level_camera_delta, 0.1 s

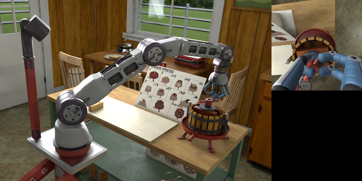R 439 535 1315, 0 100 1, 72 1 -70, 0, tips 0 -3 148, 18 12 109, -18 11 108, -18 -11 108. Base. Camera 759, 2 36 93, 100 -4 0

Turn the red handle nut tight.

R502499497500500500500t500517492i500500500m500500500r500500500 B500500500
